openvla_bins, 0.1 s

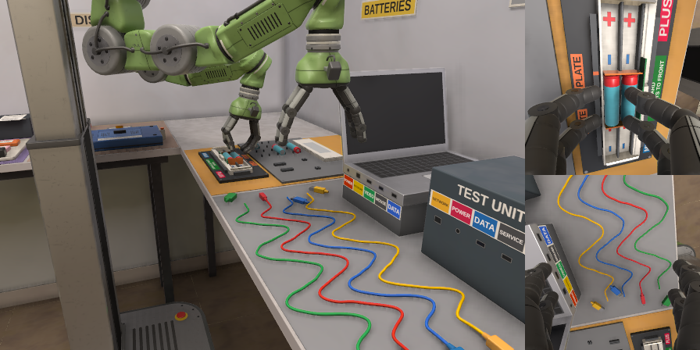R 107 -74 735, 1 95 33, -99 5 -11, 126, tips 18 -74 147, 18 74 147, -18 74 147, -18 -74 147. L -73 -84 1192, -21 95 24, -93 -12 -35, 24, tips 18 20 146, 18 -20 147, -18 -20 147, -18 20 146. Base. Camera 356, -1 -95 -33

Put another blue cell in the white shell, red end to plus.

128 128 128 128 128 128 255 128 128 128 128 128 128 128 128 128 128 128 128 139 124 135 129 128 124 49 128 128 128 128 128 128 128 128 128 128 128 128 128 128 128
